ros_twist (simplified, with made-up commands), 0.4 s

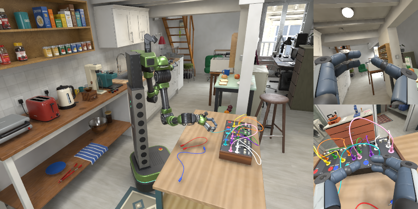R 321 -690 169, 71 -59 -38, -68 -72 -15, 21, tips 0 -19 130, 12 19 131, -12 19 131. L 497 474 450, 69 52 51, 69 -69 -22, 21, tips 0 20 130, 12 -18 131, -12 -18 131. Base. Camera -446 -1693 877, 28 88 -39, 95 -32 -5

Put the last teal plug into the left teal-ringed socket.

right_twist: {linear: {x: 0.053, y: 0.141, z: 0.006}, angular: {x: 0.59, y: 0.23, z: -0.34}}
right_gripper: {position: 0.021}
right_thumb: {thumb_x: 0.000, thumb_y: 0.000, thumb_z: 0.000}
right_index: {index_x: 0.000, index_y: 0.000, index_z: 0.000}
right_middle: {middle_x: 0.000, middle_y: 0.000, middle_z: 0.000}
left_twist: {linear: {x: 0.000, y: 0.000, z: 0.000}, angular: {x: 0.00, y: 0.00, z: 0.00}}
left_gripper: {position: 0.021}
left_thumb: {thumb_x: 0.000, thumb_y: 0.000, thumb_z: 0.000}
left_index: {index_x: 0.000, index_y: 0.000, index_z: 0.000}
left_middle: {middle_x: 0.000, middle_y: 0.000, middle_z: 0.000}
cmd_vel: {linear: {x: 0.000, y: 0.000}, angular: {z: 0.000}}
